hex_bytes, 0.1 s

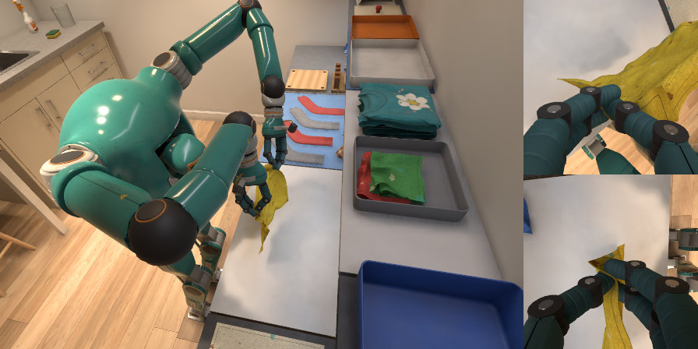R -60 607 474, 7 98 -19, -97 11 21, 0, tips 0 -5 146, 12 2 146, -12 3 148. L -4 643 675, -3 84 -55, -66 -42 -62, 0, tips 0 1 145, 12 1 146, -12 -7 148. Base. Camera 877, -5 71 70, 100 7 0

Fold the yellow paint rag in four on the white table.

7F27BD84782C803807FFF80080080080080080080080080082A7CB823800800800FFF800800800800800800800800800800800800
